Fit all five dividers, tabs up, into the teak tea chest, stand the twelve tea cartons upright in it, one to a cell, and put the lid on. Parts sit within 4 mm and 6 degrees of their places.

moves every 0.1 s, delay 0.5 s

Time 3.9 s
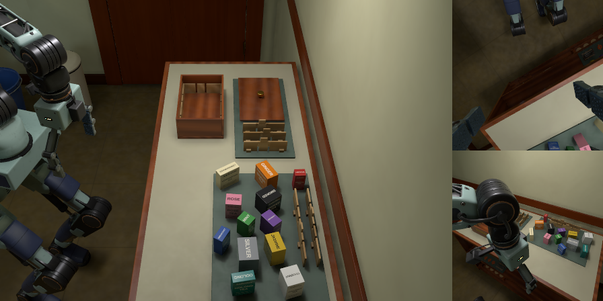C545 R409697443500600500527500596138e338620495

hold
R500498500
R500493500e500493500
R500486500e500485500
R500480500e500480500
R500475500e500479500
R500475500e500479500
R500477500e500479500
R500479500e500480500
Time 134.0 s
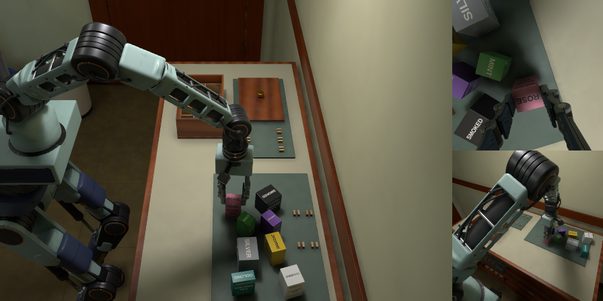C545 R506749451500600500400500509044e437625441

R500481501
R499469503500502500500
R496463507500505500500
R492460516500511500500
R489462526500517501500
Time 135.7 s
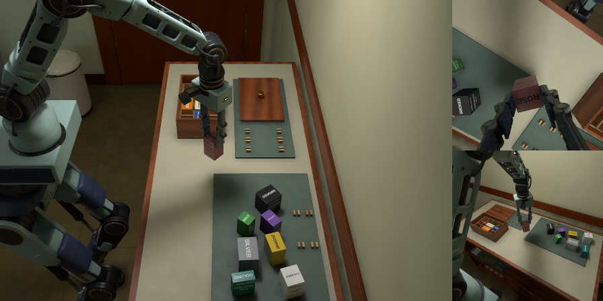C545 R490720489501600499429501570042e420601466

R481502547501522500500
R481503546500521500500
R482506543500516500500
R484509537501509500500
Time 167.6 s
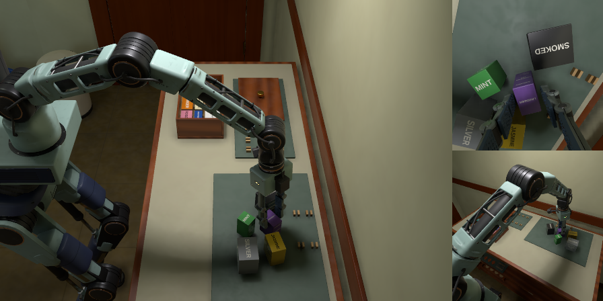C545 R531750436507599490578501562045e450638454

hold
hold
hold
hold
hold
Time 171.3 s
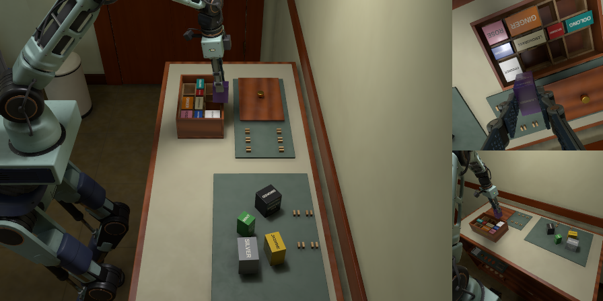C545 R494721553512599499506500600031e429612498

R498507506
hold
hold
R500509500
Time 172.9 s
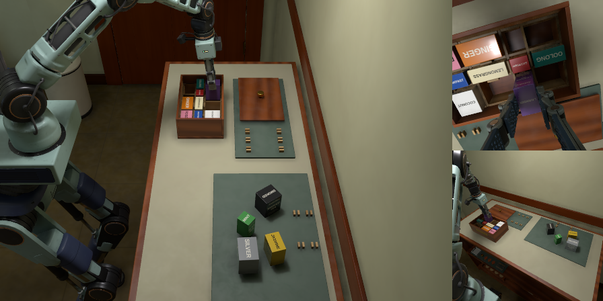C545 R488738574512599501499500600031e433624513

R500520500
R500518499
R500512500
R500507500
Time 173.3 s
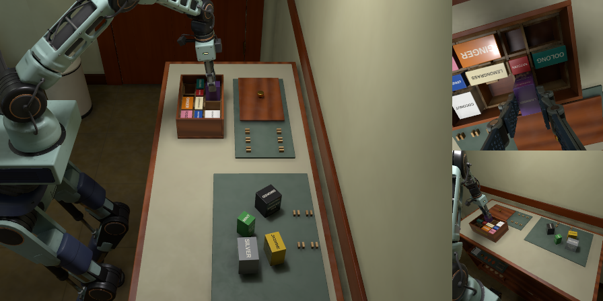C545 R488739574512599501499500600031e434625513

hold
R499501500500500500510
R500501500500500500508
hold
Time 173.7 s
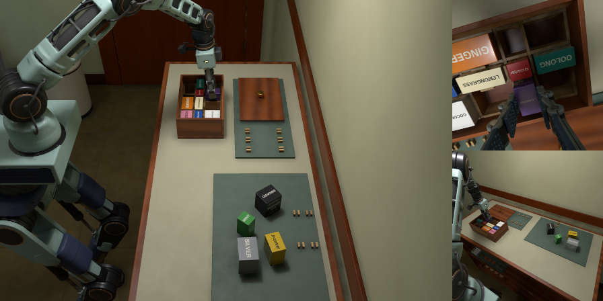C545 R488748574512599500499500600031e435629515

hold
hold
hold
R500491500
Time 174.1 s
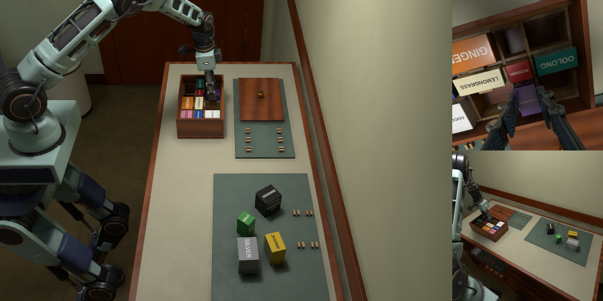C545 R488749574512599500499500600036e436629516

R500481500
R501471496
R503467490499500500530
R507471474
R510481459500499500500
R513490451500498501500
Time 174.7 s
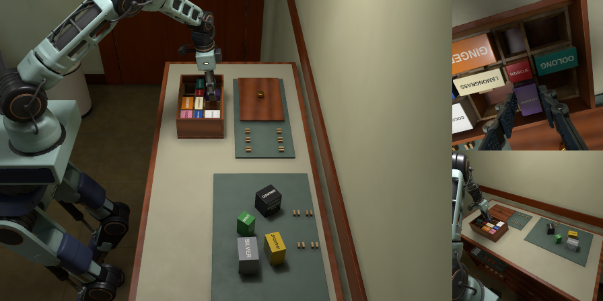C545 R488748574512599500499500600039e435629515

R514495449500498501500
R514499449500498500500e503491468
R514500450500497500500e503493469
R514501450499497500500e503495472
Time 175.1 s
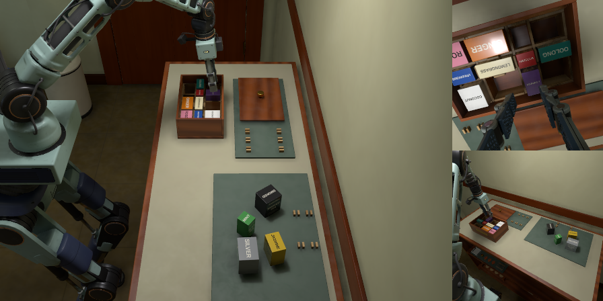C545 R489735569513599500499500600047e432621510

R513502451499497500500
R513502450499497500500
R514502450500498500500
R514502449500498500500
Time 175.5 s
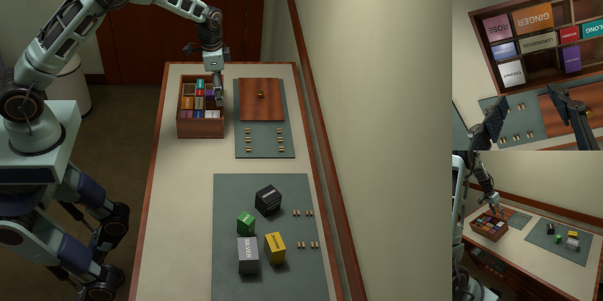C545 R495732547513599501496499600069e433614495

R514502449500497500500
R514501449499497500500
R514502450499497500500
R513502450500497500500
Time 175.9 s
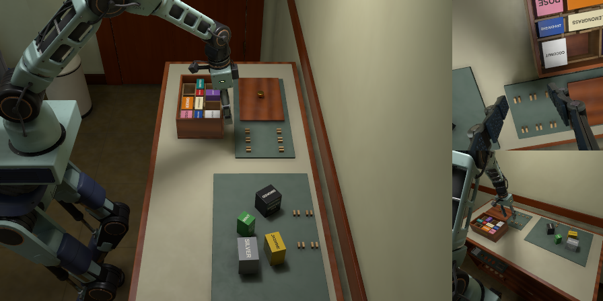C545 R502732524513599501491500600069e433612483

R513502449500498500500
R514501450500498500500
R514502450499497500500e503510472
R514502449499497500500
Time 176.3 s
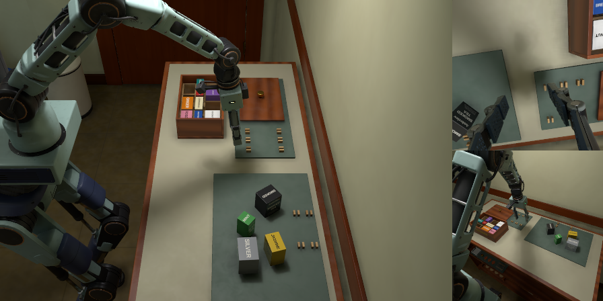C545 R508733502513599502487500599069e434613471

R514502450500497500500
R514502450500498499500
R514502450499498499500
R514502449499497500500
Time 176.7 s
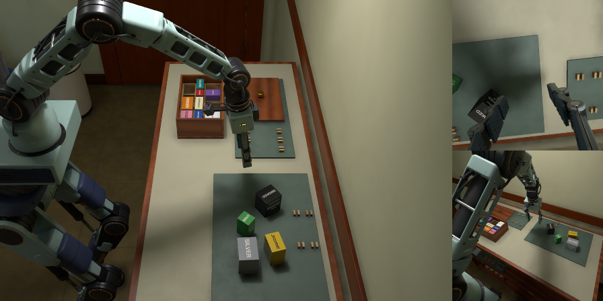C545 R514734480512599502483500599069e435615459

R514503450500497500500
R514505450500498499500
R513506450499498499500
R513508453
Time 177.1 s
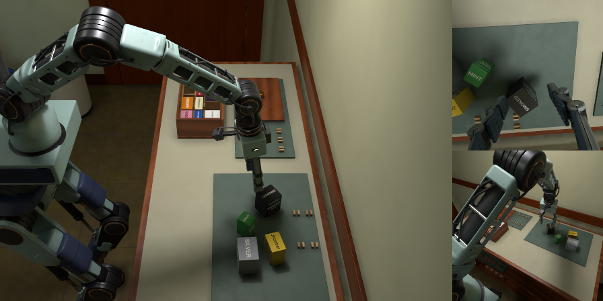C545 R521735457512599503479500598069e437621447

R511511461
R507513473
R504512484
R503507494
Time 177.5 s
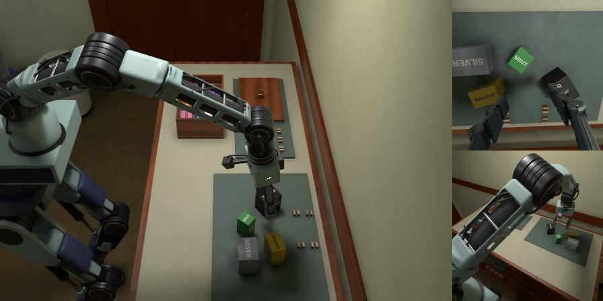C545 R527736435512599503474500597069e439630437

hold
hold
hold
R500507500
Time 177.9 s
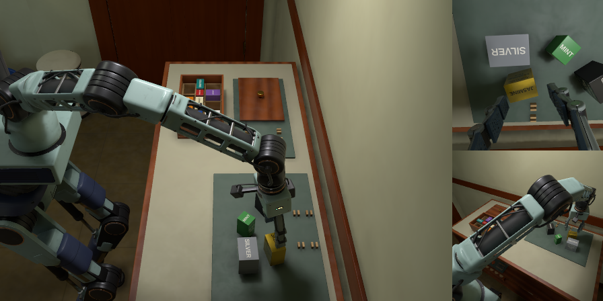C545 R532741418512599503473500596069e442641431

R499514500
R499516500
R499511500
R500505501
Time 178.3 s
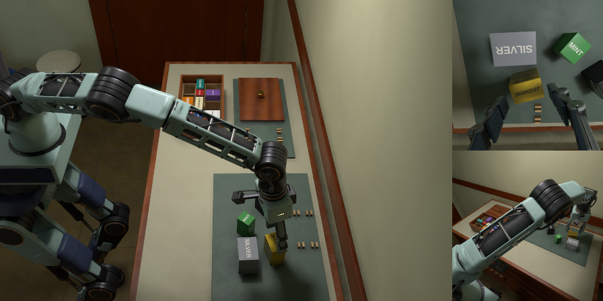C545 R532742416512599503473501596069e443643431

hold
R500500500
R500500500500500500474
hold
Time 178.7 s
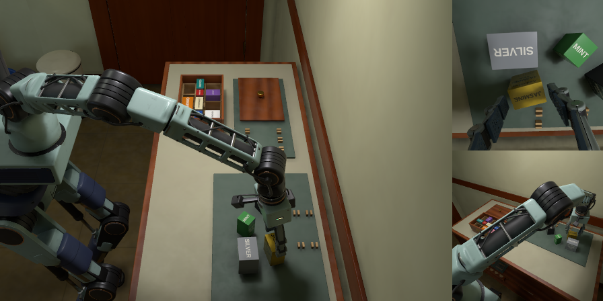C545 R532747416512599503473501596069e443645430

R500500500
hold
hold
hold
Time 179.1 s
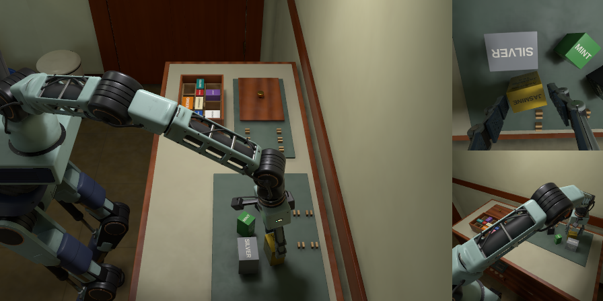C545 R532748416512599502473501596069e444646430

hold
hold
R500491500e497497498
R500480501
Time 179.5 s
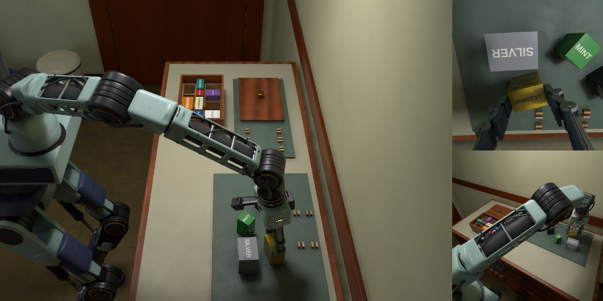C545 R532748416512599503473501596055e444646430

R499467503
R496460508
R493458518
R489461529500501501500
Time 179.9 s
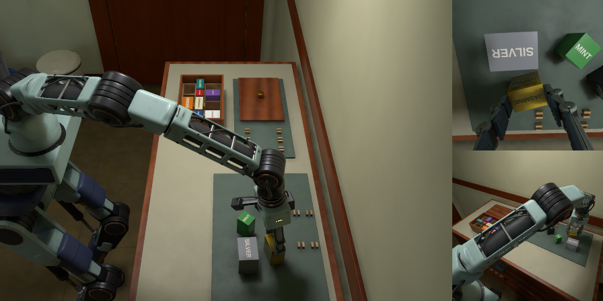C545 R532748416512599503473501596054e444646430

R486469538500502501500
R483478543500502501500
R482487547501502501500
R482492549501502500500
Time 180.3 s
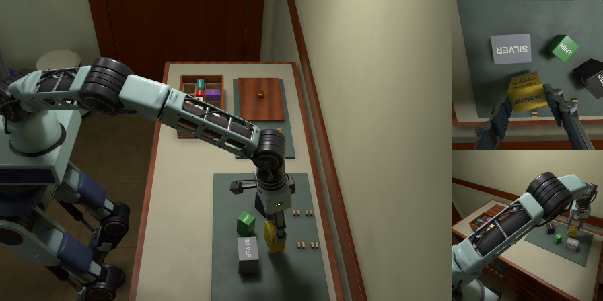C545 R531733419513599502474501596054e440638431

R482496549500502500500e489479518
R481498549500503501500
R481500548501503501500
R481500549501502501500
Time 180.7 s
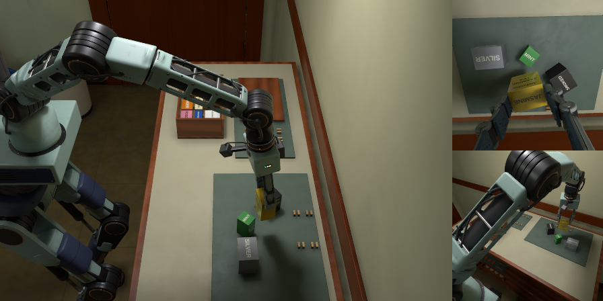C545 R524721436513599502476502597054e434623439

R481500550501502500500
R482500549500502500500
R481500550500502501500
R481500550501502501500
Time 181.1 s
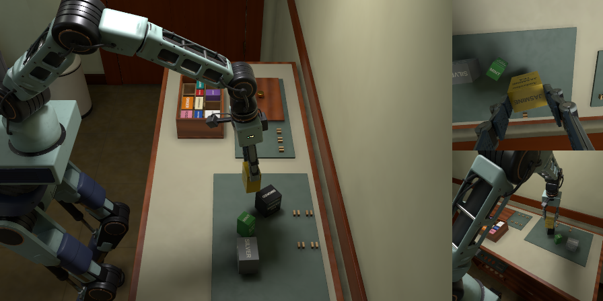C545 R516720458513599501480502598054e429613448

R481500549501502500500
R482500548500503500500
R481500549
R481500550501502501500e498498518
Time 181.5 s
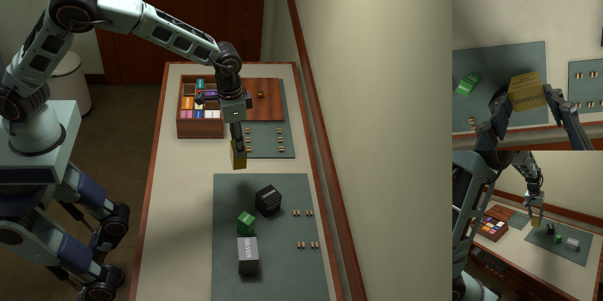C545 R507720479513599501483501599054e425606458

R481500549501503500500e499499518
R482500549
R482500549501502500500
R482500549501502501500
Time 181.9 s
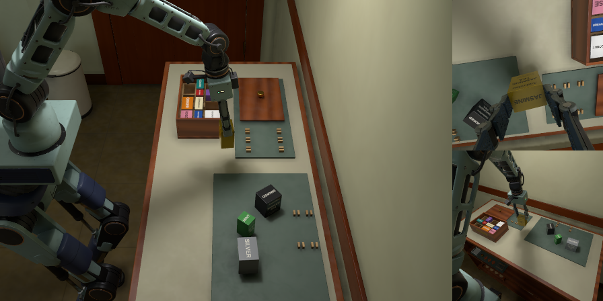C545 R499720501513599500487501599054e423603469

R482500549501502501500
R482500548500503500500
R481500549
R481500550501502500500
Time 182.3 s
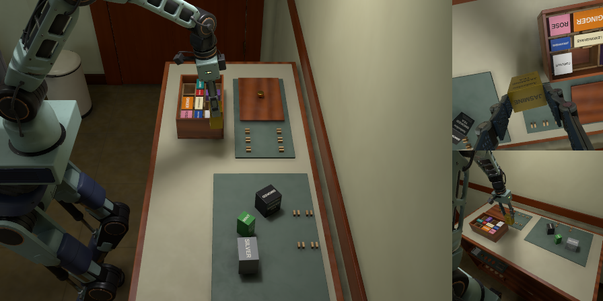C545 R490720523513599501491501600054e422602478

R482500549501502500500
R482501549501502500500
R481503549500502500500e503513527
R482504548
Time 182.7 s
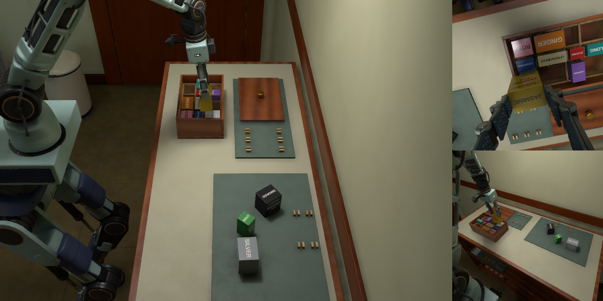C545 R482720544512599500495500600054e422604489

R483506545501501500500
R485509539
R490511527
R495511514
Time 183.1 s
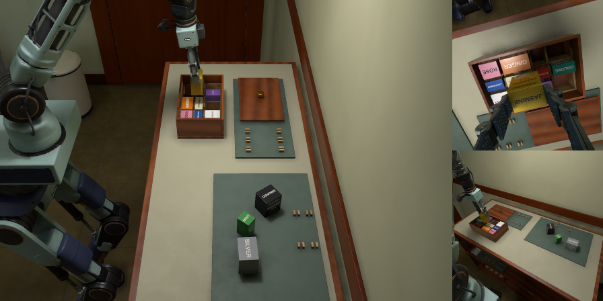C545 R474720566512599500498500600054e422607501

R498506505
R499502501
hold
R500500500
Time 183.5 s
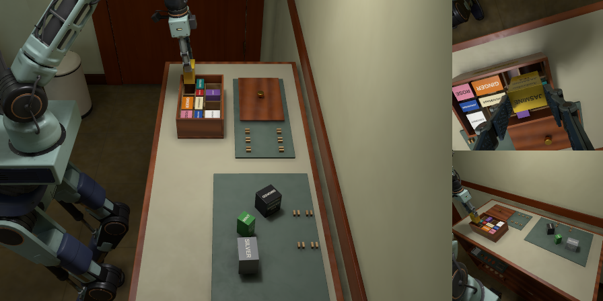C545 R466724585512599500499500600054e423614513

R500501500
R500509500499500499500
R500517500
R500521500
R500519500
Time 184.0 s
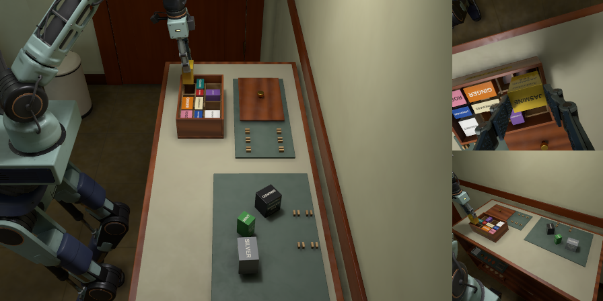C545 R465726587512599501499499600054e423616516

R500512500
R500505500
R500505499
R500508500
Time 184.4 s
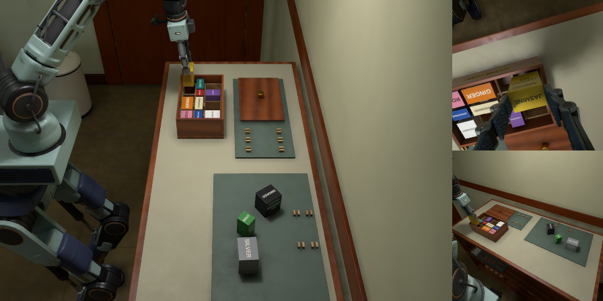C545 R465730587513599500499500600054e424618517

R500507500
R500502500
hold
hold
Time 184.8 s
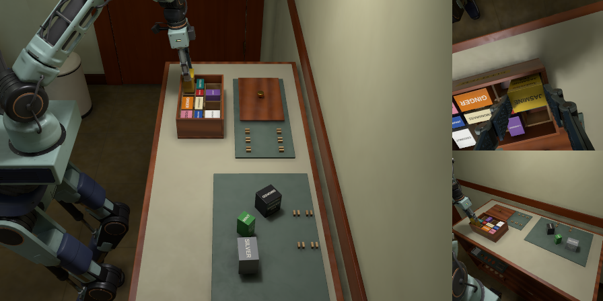C545 R465736587513599500499500600054e425620519

R500504500
R500508500
R500508500
R500505500
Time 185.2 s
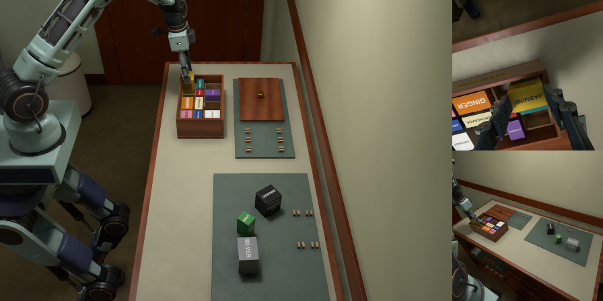C545 R465738587513599500499500600054e425621520

hold
R500501500499500500510
R499500500500500500509
R499501501500500500500
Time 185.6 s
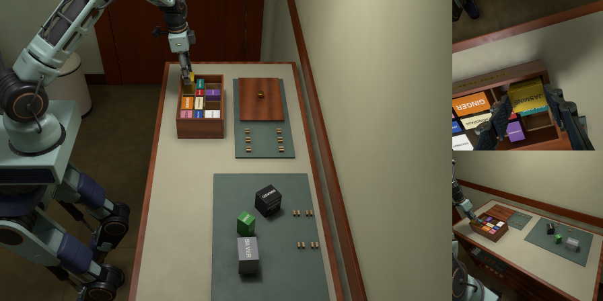C545 R465740587513599500499500600054e425622520

R500500501
hold
hold
hold
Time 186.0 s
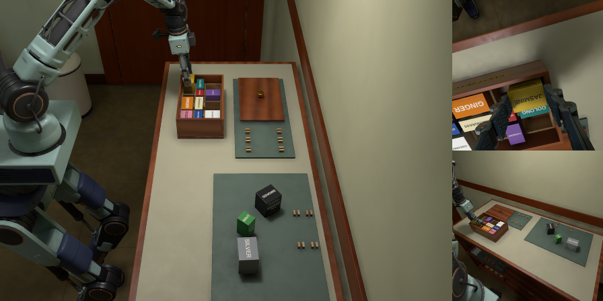C545 R465741587513599499499501600055e426623521

R500491498
R501483494500500500518
R505480481e500485481
R510482467
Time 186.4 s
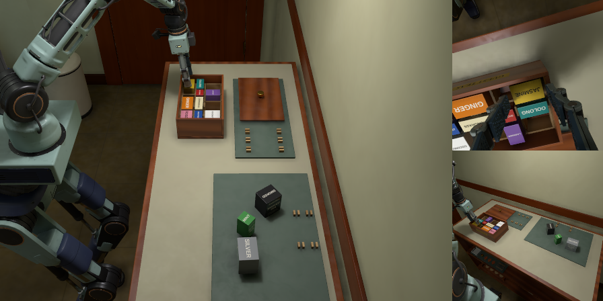C545 R465741587513599499499501600063e426623521

R513487456
R512493452500500501500
R513497451
R514499450499500502500
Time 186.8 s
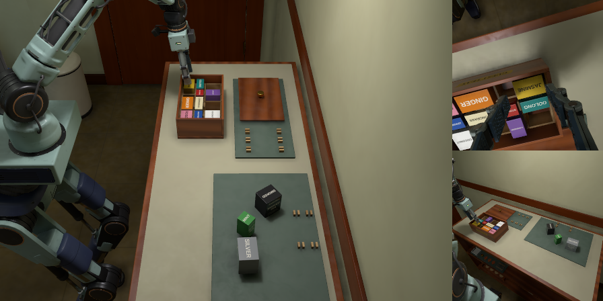C545 R466737585513599500499501600067e425620519

R513501449499499502500
R513502450
R514501450500500501500
R514501450500500502500e503496470
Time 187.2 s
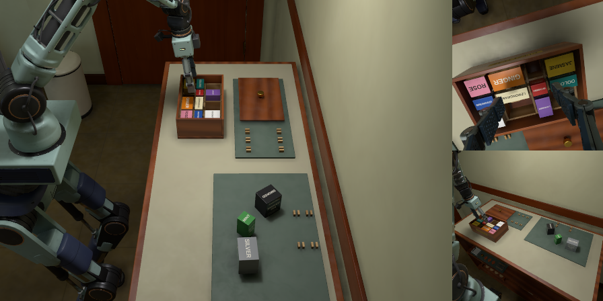C545 R471732566513599500499500600081e425612507

R513502450e503498471
R513502450499500501500
R514501450499500501500
R514502450500499502500
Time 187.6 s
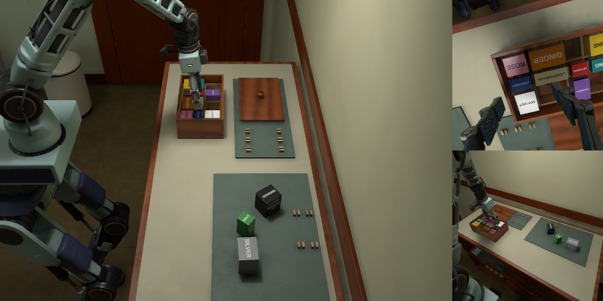C545 R478732543511599500498500600081e425607494

R514502449
R513502450499500501500
R513501450499500501500
R514502450
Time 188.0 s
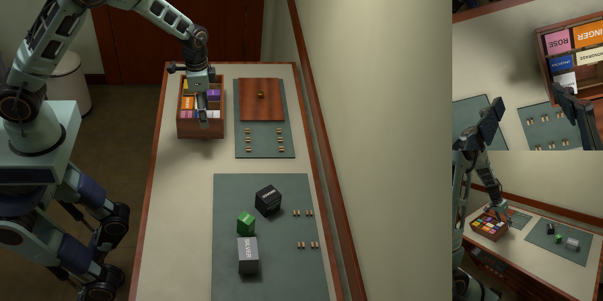C545 R484733521509600500498500600081e425605481

R514502450500500501500
R513502450499499502500e504508473
R513501449
R514502451500500501500
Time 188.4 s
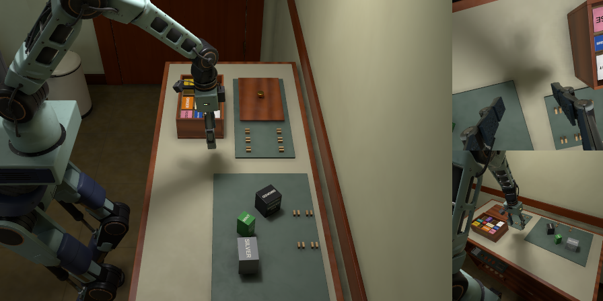C545 R490734499507600500497501600081e426606470

R514502451
R514502450500500501500
R513502449499499501500
R513502450
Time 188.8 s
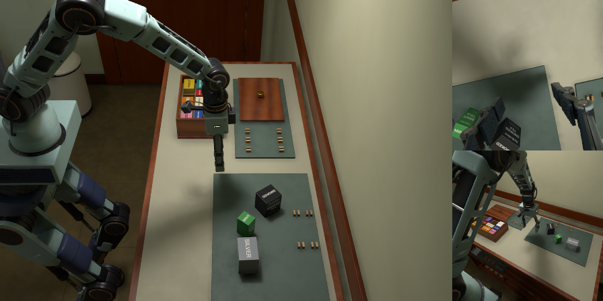C545 R496734477505600500496501600081e428608459

R514502451499500501500
R514503450500500501500
R514505449
R513506451499500500500e506523477
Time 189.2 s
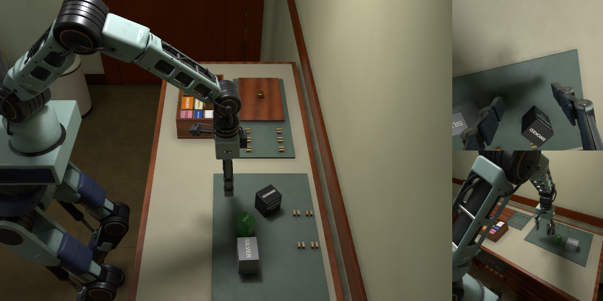C545 R503735454503600500495500600081e429613448

R512508455
R511510462
R508512473
R505512485
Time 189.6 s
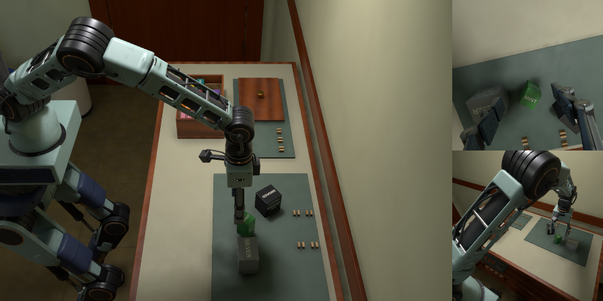C545 R509736432501600500495500600081e432621439

R502508494
hold
R500500500500500500500
hold
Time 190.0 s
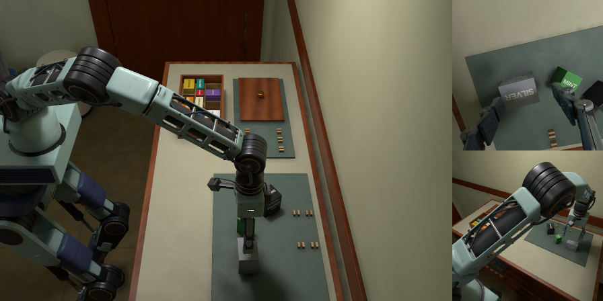C545 R514740414500600499495501600081e435631430

hold
hold
hold
R499507500
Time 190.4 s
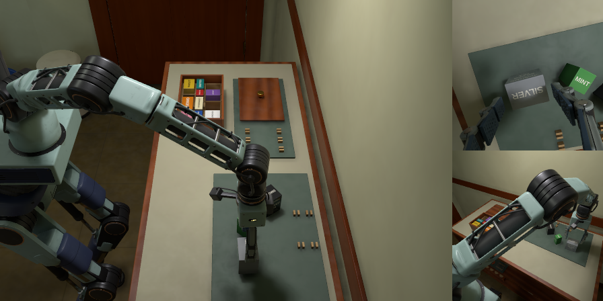C545 R515743411501600499495501600081e437635428

R499515500
R500516500500500501500
R500511500
R500506500
hold
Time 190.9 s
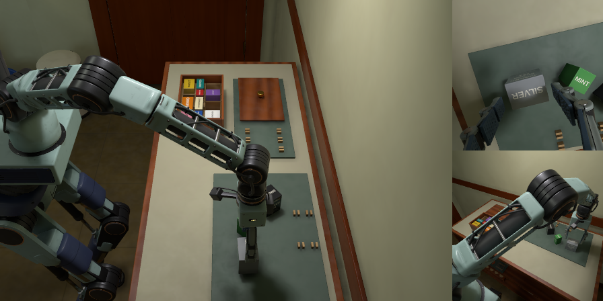C545 R515743411501600499495501600081e437635428

R500500500
R500499500500500500474
hold
R500500500
